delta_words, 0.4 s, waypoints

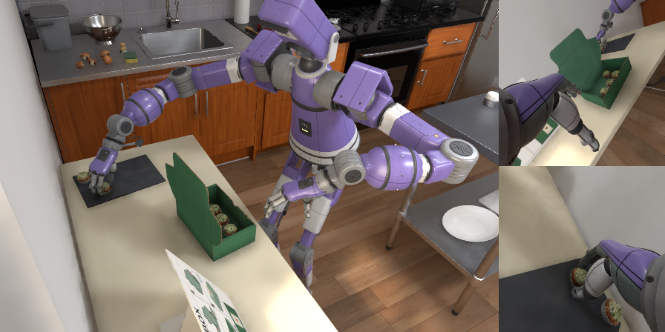R -459 896 1032, -16 98 -6, -33 -11 -94, 39, tips 15 19 124, 23 73 125, 6 73 125, -10 40 59. L 144 756 795, -17 99 0, 98 17 2, 96, tips 15 12 123, 21 -104 125, 4 -106 126, -13 -106 122. Base. Camera 1772, 3 60 80, 100 -5 0

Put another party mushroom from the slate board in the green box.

R up 20 tipaway 0 close 14t501509498i499495499m500494499r500502497 L right 0t500499500i500498499m500500500r500500500 B500500500
